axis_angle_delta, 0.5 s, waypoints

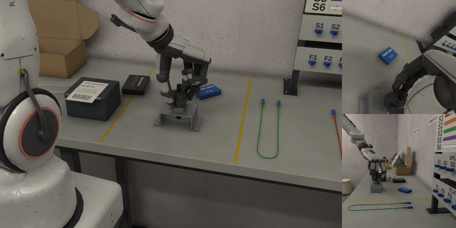R 548 -94 945, 0 0 -100, 88 -47 0, 34, tips 22 39 176, 33 95 177, 9 95 177, -14 57 90, -30 56 81. Camera -302 -379 1418, 81 29 -51, 34 -94 0

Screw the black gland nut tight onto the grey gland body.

position: 0.2 0.0 0.1; rotation: -0.01 -0.01 -1.00 31.6; gripper: 2.0; thumb: 0.2 2.6 -0.8; index: -0.1 -1.1 -0.3; middle: 0.0 -1.3 -0.5; ring: 0.0 0.1 -0.7; little: 0.0 0.2 -0.6
